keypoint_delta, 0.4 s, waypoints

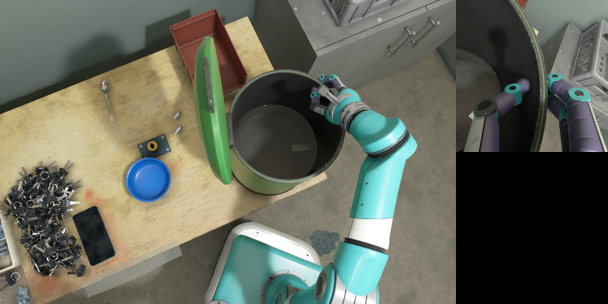R 197 718 289, -32 64 70, 58 -46 68, 0, tips 0 -9 122, 10 8 122, -10 1 121. Camera 1041, 0 98 20, 100 0 0

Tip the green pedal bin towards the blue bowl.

R529507498541489527543483521t500525484i500485492m500486491
